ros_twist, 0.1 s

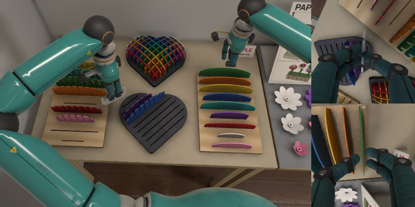R 626 -26 125, 5 -1 -100, 99 9 5, 10, tips 0 -14 146, 12 13 147, -12 13 147. L 424 347 154, -13 0 -99, 77 63 -10, 0, tips 0 7 145, 12 -7 146, -12 -7 146. Base. Camera 58 170 819, 46 5 -89, 12 -99 1

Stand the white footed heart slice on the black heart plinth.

right_twist: {linear: {x: 0.000, y: 0.000, z: 0.000}, angular: {x: 0.00, y: 0.00, z: 0.00}}
right_gripper: {position: 0.010}
right_thumb: {thumb_x: 0.000, thumb_y: 0.000, thumb_z: 0.000}
right_index: {index_x: 0.000, index_y: 0.000, index_z: 0.000}
right_middle: {middle_x: 0.000, middle_y: 0.000, middle_z: 0.000}
left_twist: {linear: {x: 0.122, y: -0.128, z: -0.086}, angular: {x: 0.06, y: 0.06, z: 0.58}}
left_gripper: {position: 0.000}
left_thumb: {thumb_x: 0.000, thumb_y: 0.000, thumb_z: 0.000}
left_index: {index_x: 0.000, index_y: 0.000, index_z: 0.000}
left_middle: {middle_x: 0.000, middle_y: 0.000, middle_z: 0.000}
cmd_vel: {linear: {x: 0.000, y: 0.000}, angular: {z: 0.00}}
